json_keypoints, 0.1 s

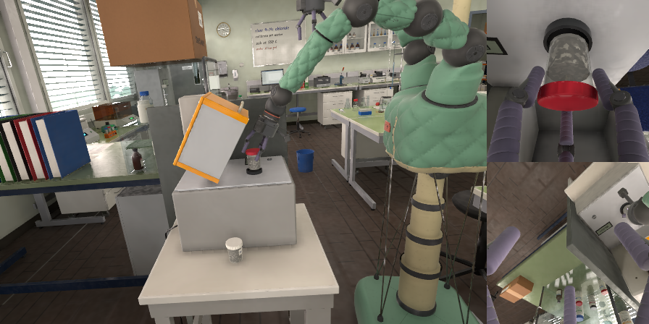R 493 44 735, 0 0 -100, 0 100 0, 102. L 734 229 334, 49 8 -87, -57 78 -25, 59. Camera 556 1257 646, 20 -93 -31, -98 -18 -9
{"right": {"points": [493.3, 44.5, 855.2, 493.1, -16.7, 735.3, 493.0, 105.3, 735.1]}, "left": {"points": [675.0, 218.9, 437.8, 711.1, 259.4, 323.8, 755.9, 197.6, 343.2]}}

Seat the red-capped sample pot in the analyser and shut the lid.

{"right": {"points": [493.3, 44.6, 855.1, 493.2, -16.5, 735.2, 493.1, 105.5, 735.1]}, "left": {"points": [675.6, 218.0, 423.9, 713.8, 256.1, 310.6, 755.2, 198.9, 328.8]}}
